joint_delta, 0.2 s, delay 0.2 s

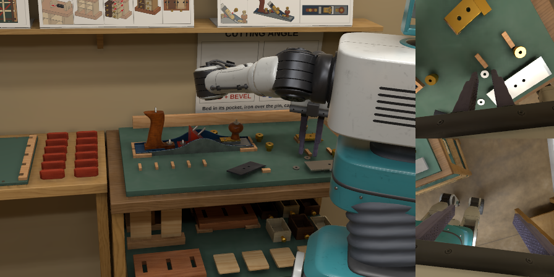R joints 122 55 -80 129 -51 105 -98, 269 -200 302, 0 0 -100, 0 -100 0, 128. L joints 59 51 -66 122 73 -99 63, 371 207 45, 0 0 -100, -5 -100 0, 29. Torso joints 360. Base. Camera -977 162 682, 88 23 -42, 27 -96 4

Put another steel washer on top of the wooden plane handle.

L481501489494476520494500 B500500500
